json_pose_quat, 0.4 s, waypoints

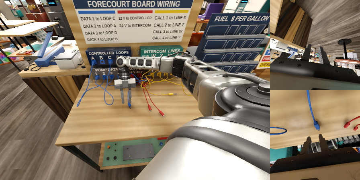R 406 -246 56, -49 32 -81, -54 -84 0, 27. L 445 329 242, 65 0 -76, 0 100 0, 27. Base. Head -40 43. Camera 103 -53 471, 56 -47 -68, -64 -77 0
{"right": {"position": [0.406, -0.246, 0.056], "rotation": [0.086, -0.913, 0.269, 0.294], "gripper": 0.027}, "left": {"position": [0.445, 0.329, 0.242], "rotation": [0.344, 0.000, 0.939, 0.000], "gripper": 0.027}, "base": [0.000, 0.000, 0.000], "head": [-0.696, 0.751]}

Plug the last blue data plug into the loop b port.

{"right": {"position": [0.421, -0.268, 0.055], "rotation": [0.058, -0.935, 0.194, 0.290]}, "left": {"position": [0.445, 0.328, 0.242]}, "base": [0.000, 0.000, 0.001], "head": [-0.694, 0.751]}
